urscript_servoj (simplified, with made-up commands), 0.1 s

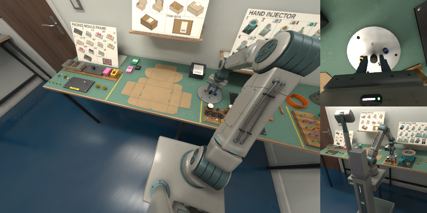R joints 17 36 15 100 -12 46 28, 579 -59 32, 0 0 -100, -42 -91 0, 34. Torso joints 463. Base. Camera -10 168 634, 51 14 -85, 26 -97 0
servoj([0.3023, 0.6265, 0.2541, 1.7461, -0.2036, 0.7989, 0.4867])
rq_move(175)
set_torso([0.463])
set_base([0.000, 0.000, 0.0000])

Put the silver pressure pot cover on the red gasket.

servoj([0.3056, 0.6230, 0.2559, 1.7533, -0.2021, 0.7870, 0.4849])
rq_move(226)
set_base([0.000, 0.000, 0.0001])
